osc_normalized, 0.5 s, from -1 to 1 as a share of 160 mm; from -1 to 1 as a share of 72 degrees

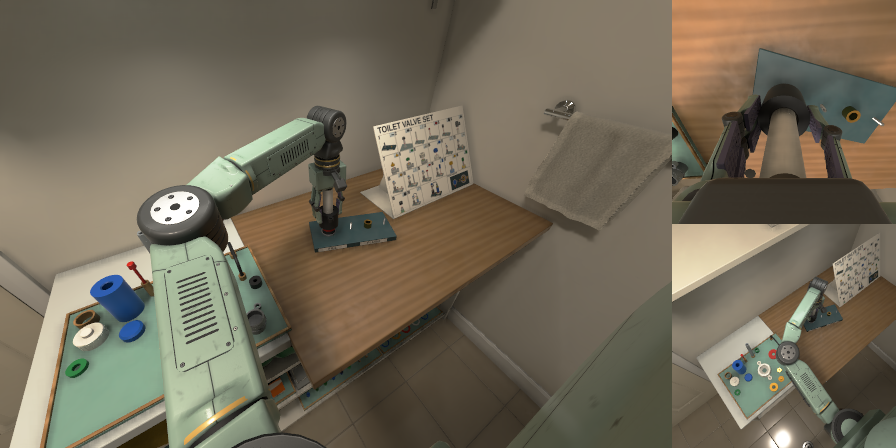R 737 -331 898, 0 0 -100, -9 -100 0, 55. Base. Camera 228 -44 1343, 65 -40 -64, -52 -85 0

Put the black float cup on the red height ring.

[0.000, 0.000, -0.003, 0.000, 0.000, 0.000, -0.14, 0.000, 0.000, 0.000]
